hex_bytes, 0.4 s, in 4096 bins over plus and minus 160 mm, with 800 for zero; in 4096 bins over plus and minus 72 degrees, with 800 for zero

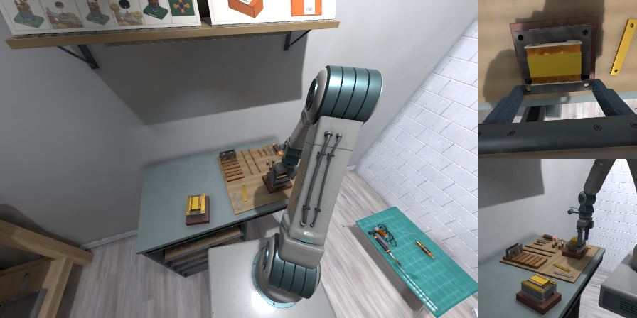R 218 652 465, -1 100 0, 95 1 30, 96. Base. Camera 748, 0 73 68, 100 0 0

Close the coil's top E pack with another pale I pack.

82B8038947FD80C80025E800800800
